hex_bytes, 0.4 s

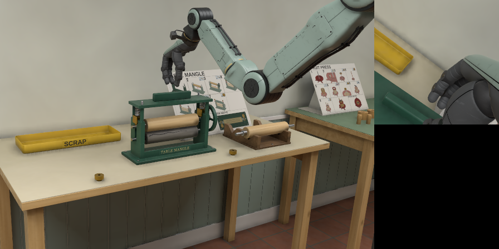R -38 276 1592, 0 100 0, -55 0 84, 28, tips 20 33 149, 31 79 150, 8 80 150, -13 49 79. Base. Camera 558, 1 27 96, 100 -5 0

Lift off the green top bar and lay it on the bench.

7FC7F98A7800800800C1B800800800800800800800800800800800800800800800
